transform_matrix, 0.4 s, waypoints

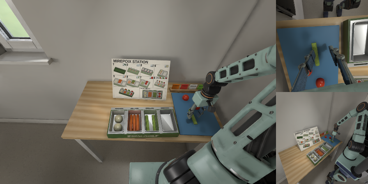R 370 -213 965, -3 0 -100, -17 99 1, 50. Base. Camera -1 134 1580, 67 -1 -74, -1 -100 0
matrix: -0.986 -0.166 -0.033 0.370 -0.166 0.986 0.003 -0.213 0.032 0.009 -0.999 0.965; gripper: 0.050
base: 0.000 0.000 0.000

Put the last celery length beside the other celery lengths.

matrix: -0.999 -0.042 0.001 0.371 -0.042 0.999 0.006 -0.249 -0.001 0.006 -1.000 0.950
